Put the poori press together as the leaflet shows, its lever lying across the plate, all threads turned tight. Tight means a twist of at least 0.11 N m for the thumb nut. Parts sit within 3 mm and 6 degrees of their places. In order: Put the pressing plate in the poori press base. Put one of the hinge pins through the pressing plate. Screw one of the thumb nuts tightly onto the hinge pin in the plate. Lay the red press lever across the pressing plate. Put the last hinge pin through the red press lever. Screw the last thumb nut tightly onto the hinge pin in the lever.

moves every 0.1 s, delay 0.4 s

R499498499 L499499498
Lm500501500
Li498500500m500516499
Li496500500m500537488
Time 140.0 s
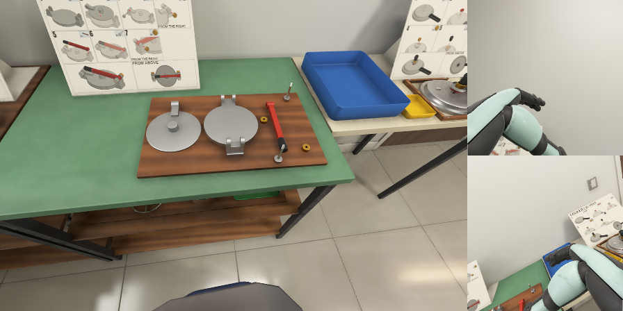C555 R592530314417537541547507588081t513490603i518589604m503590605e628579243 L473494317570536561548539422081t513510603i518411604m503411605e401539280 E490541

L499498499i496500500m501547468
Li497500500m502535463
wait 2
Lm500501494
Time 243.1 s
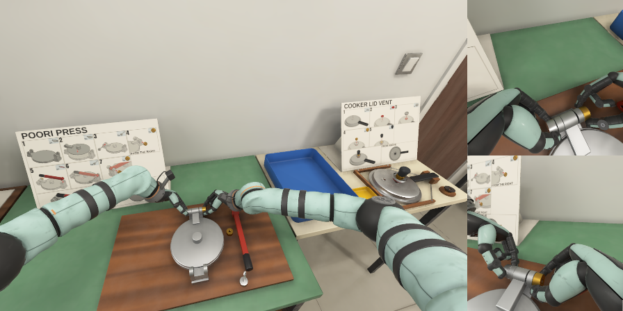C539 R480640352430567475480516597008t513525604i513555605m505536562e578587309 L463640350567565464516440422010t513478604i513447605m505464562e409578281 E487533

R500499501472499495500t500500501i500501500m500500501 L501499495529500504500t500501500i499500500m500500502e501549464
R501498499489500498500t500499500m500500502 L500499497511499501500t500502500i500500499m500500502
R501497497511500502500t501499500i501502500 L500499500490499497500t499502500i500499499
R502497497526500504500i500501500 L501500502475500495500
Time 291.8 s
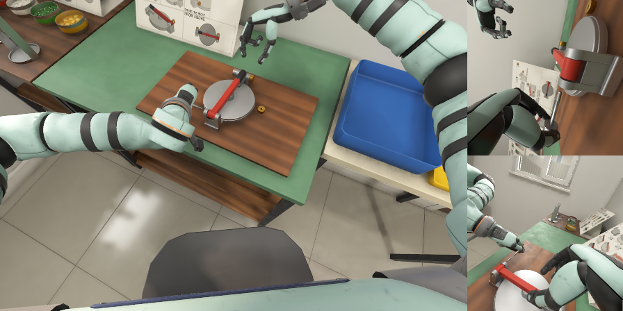C564 R513579356476589460411496545018t513518605i513560605m505537562e589553307 L467607345460576551457534416008t513475604i513446605m505462552e402569288 E495554

L502499498500501499500
L503498497500501498500
L503498498
L502498498
hold
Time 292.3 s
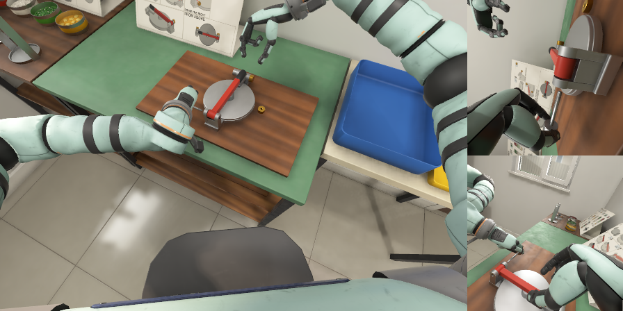C564 R513579356476589460411496545018t513518605i513560605m505537562e589553307 L467608345461576551457534417008t513475604i513446605m505462552e402569288 E495554

hold
L502498498
L503497497
L504498497
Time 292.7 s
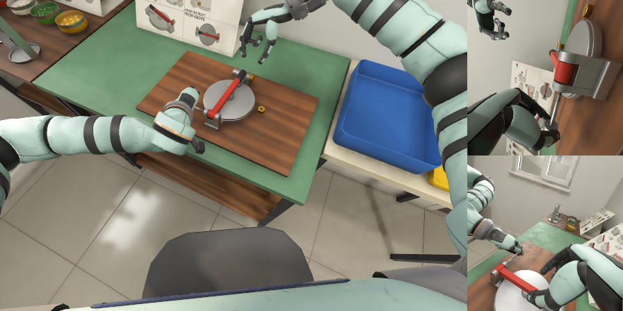C564 R513579356476589460411496545018t513518605i513560605m505537562e589553307 L469608344463577552457535417008t513475604i513446605m505462552e402570288 E495554

L504498497
L505498496
L506498496
L506498496
L506498495
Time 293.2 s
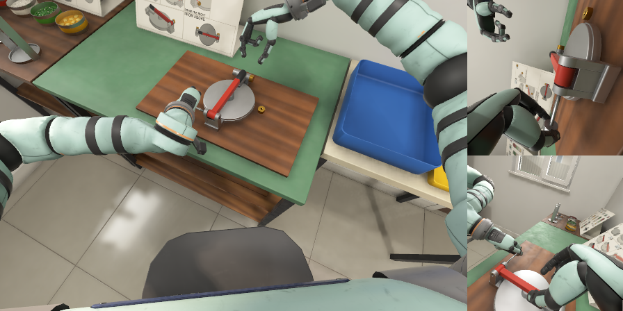C564 R513579356476589460411496545018t513518605i513560605m505537562e589553307 L470608344463577552457535417008t513475604i513446605m505462552e403571288 E495554

hold
L501499498
L500499499
hold
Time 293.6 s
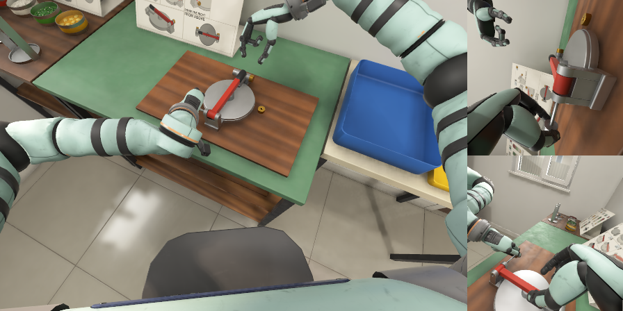C564 R513579356476589460411496545018t513518605i513560605m505537562e589553307 L472608342463577552457535417008t513475604i513446605m505462552e405572289 E495554

hold
L503498497500501500500
L506498496e504497504
L506498496e505499504
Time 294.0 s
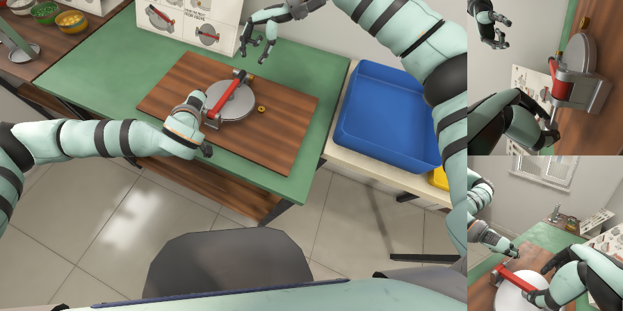C564 R513579356476589460411496545018t513518605i513560605m505537562e589553307 L473608342463577552457535417008t513475604i513446605m505462552e406573289 E495554

Re499497501 L506498496
L506498495
L506498495
L505498496
